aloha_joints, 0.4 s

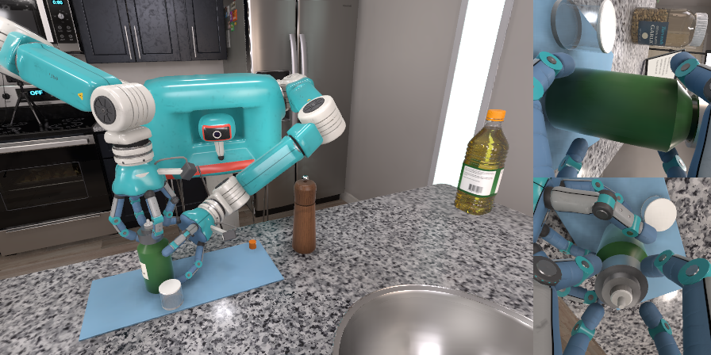R joints 111 50 -109 89 118 -69 115, 506 -194 136, 0 0 -100, 43 -91 0, 47, tips 0 -30 123, 28 0 123, 0 30 123, -31 0 122. L joints 88 11 -105 85 -19 -40 -10, 498 -184 60, 59 -77 -24, 68 31 67, 95, tips 0 55 123, 54 0 123, 0 -53 123, -54 0 123. Torso joints 485. Base. Camera 1014 -120 410, -89 26 -37, 29 96 -3
[1.536, 0.193, -1.837, 1.480, -0.339, -0.706, -0.167, 0.76, 0.000, 0.055, 0.123, 0.054, 0.000, 0.123, 0.000, -0.053, 0.123, -0.054, 0.000, 0.123, 1.930, 0.870, -1.902, 1.548, 2.060, -1.205, 1.999, 0.37, 0.000, -0.030, 0.123, 0.028, 0.000, 0.123, 0.000, 0.030, 0.123, -0.031, 0.000, 0.122, 0.485, 0.000, 0.000, 0.000]

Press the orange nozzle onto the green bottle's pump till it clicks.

[1.572, 0.346, -1.869, 1.797, -0.329, -0.869, -0.196, 0.78, 0.000, 0.056, 0.123, 0.056, 0.000, 0.123, 0.000, -0.056, 0.124, -0.057, 0.000, 0.123, 1.971, 0.885, -1.874, 1.532, 2.090, -1.270, 1.988, 0.40, 0.000, -0.032, 0.123, 0.032, 0.000, 0.123, 0.000, 0.032, 0.123, -0.032, 0.000, 0.123, 0.487, 0.000, 0.000, 0.000]
